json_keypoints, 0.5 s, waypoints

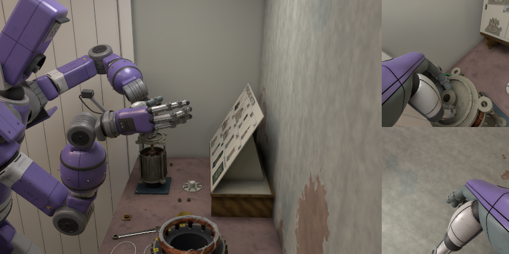R 545 -237 489, 83 53 17, 52 -85 10, 96, tips 15 -12 123, 21 106 124, 4 106 125, -13 107 122. L 478 228 228, 0 0 -100, -30 -96 0, 26, tips 14 -25 124, 24 -65 126, 5 -66 125, -10 -42 56. Base. Camera 525 -1099 747, 7 93 -35, 100 -8 0
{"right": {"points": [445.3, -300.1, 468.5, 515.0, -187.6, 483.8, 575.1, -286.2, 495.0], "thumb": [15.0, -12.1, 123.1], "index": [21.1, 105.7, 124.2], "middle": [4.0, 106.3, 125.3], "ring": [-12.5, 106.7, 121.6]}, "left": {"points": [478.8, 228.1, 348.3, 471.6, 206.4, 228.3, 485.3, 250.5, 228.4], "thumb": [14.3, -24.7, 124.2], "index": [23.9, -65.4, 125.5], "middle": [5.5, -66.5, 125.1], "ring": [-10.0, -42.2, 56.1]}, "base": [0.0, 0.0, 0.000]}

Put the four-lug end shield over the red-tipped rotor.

{"right": {"points": [445.0, -300.6, 467.9, 514.7, -188.1, 483.4, 574.8, -286.7, 494.9], "thumb": [14.9, -12.0, 123.1]}, "left": {"points": [477.8, 225.8, 337.6, 474.0, 212.2, 217.4, 483.3, 242.2, 217.8], "thumb": [16.5, -46.4, 117.8], "index": [22.1, -53.5, 121.9], "middle": [5.4, -56.6, 121.3], "ring": [-9.9, -42.3, 56.0]}}
